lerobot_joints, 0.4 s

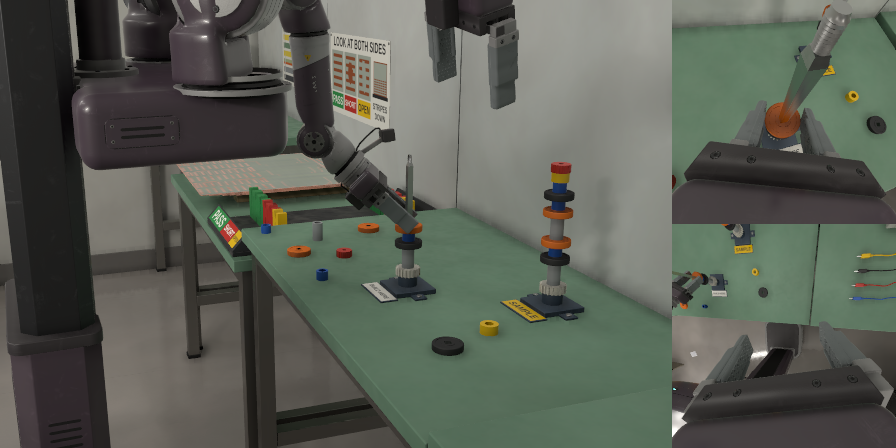R joints 29 -6 19 130 33 35 115, 323 -257 438, 23 23 -95, 17 -97 -19, 94. L joints 21 44 74 57 132 45 4, 482 224 135, 67 -30 -67, -42 -91 -1, 48. Torso joints 881. Base. Camera -171 -1098 543, 35 90 -27, 93 -36 -1
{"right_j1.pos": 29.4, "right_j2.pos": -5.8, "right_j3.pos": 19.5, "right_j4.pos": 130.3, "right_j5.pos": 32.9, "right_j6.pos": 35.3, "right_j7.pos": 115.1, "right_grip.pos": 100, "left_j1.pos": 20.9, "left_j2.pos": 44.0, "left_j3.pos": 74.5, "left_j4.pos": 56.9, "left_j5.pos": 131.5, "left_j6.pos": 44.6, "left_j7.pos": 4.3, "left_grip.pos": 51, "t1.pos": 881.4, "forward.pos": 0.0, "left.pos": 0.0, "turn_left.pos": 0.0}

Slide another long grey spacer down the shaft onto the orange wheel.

{"right_j1.pos": 29.5, "right_j2.pos": -5.8, "right_j3.pos": 19.5, "right_j4.pos": 130.3, "right_j5.pos": 32.9, "right_j6.pos": 35.3, "right_j7.pos": 115.1, "right_grip.pos": 100, "left_j1.pos": 20.7, "left_j2.pos": 43.9, "left_j3.pos": 74.6, "left_j4.pos": 56.8, "left_j5.pos": 132.0, "left_j6.pos": 44.2, "left_j7.pos": 3.8, "left_grip.pos": 73, "t1.pos": 881.3, "forward.pos": 0.0, "left.pos": 0.1, "turn_left.pos": 0.0}
